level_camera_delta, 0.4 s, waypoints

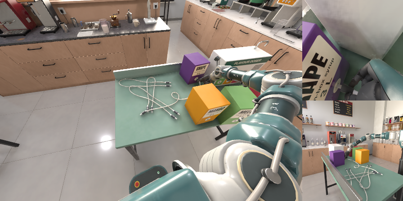R 390 556 621, -61 70 37, 79 51 34, 3, tips 15 35 124, 16 59 125, 7 45 63, -10 43 56, -22 42 51. Base. Camera 611, 0 80 61, 100 0 0

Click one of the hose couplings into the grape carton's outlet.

R498500502500500500498t501516495i503485495m500500500r500499500l501500500 B500500500
